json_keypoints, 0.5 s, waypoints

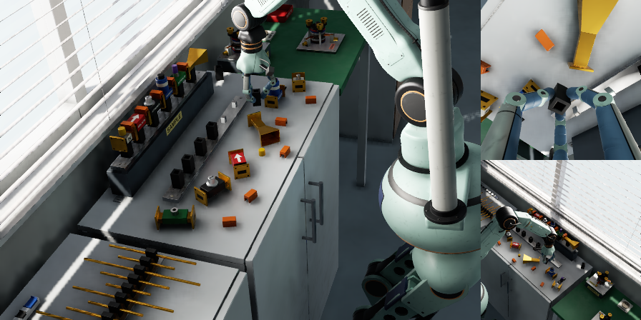R 475 -185 69, 0 0 -100, 93 37 0, 23, tips 0 -20 145, 17 9 146, -18 10 145. Base. Camera -125 1326 1002, 33 -74 -58, -93 -35 -9
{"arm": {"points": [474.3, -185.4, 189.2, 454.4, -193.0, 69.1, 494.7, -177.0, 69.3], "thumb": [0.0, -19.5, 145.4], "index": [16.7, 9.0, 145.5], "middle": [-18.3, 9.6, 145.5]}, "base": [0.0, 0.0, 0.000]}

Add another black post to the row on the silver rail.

{"arm": {"points": [540.8, -118.8, 203.4, 525.9, -118.6, 83.4, 554.7, -118.1, 83.3], "thumb": [0.0, -11.0, 141.5], "index": [3.7, 4.0, 139.6], "middle": [-6.4, 4.0, 139.8]}, "base": [0.0, 0.1, 0.000]}
